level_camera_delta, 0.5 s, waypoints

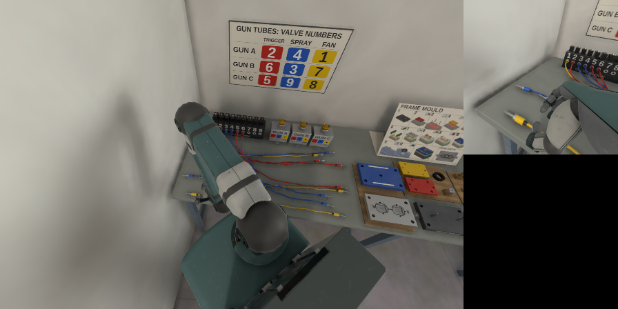R -149 905 404, -52 85 2, 5 0 100, 12, tips 18 28 106, 18 66 108, 7 44 74. Base. Head -37 55. Camera 953, 0 82 57, 100 0 0

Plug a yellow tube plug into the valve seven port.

R457542509500491500501t500500500i500500500m500500500 B500500500
